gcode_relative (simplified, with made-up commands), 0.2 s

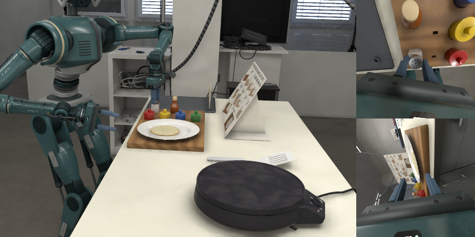R 362 -197 921, 83 51 -24, -20 -12 -97, 50. L 365 164 927, 0 0 -100, 3 -100 0, 35. Base. Camera 1208 -1494 1432, -38 87 -30, 91 41 3

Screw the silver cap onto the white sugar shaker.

T2 G91 G1 X-0.2 Y-0.6 Z-0.1 A0.5 B-0.3 C-22.0 S0.0
